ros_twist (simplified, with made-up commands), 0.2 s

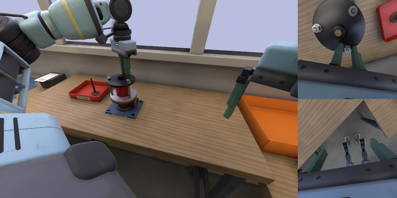R 432 17 207, 0 0 -100, 0 -100 0, 110. L 465 469 162, 0 1 -100, 9 100 1, 22. Camera 202 63 357, 57 58 -58, 71 -70 0

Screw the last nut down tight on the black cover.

right_twist: {linear: {x: 0.000, y: 0.000, z: 0.000}, angular: {x: 0.00, y: 0.00, z: 0.00}}
right_gripper: {position: 0.110}
left_twist: {linear: {x: -0.001, y: 0.001, z: 0.003}, angular: {x: 0.00, y: 0.00, z: 1.08}}
left_gripper: {position: 0.022}
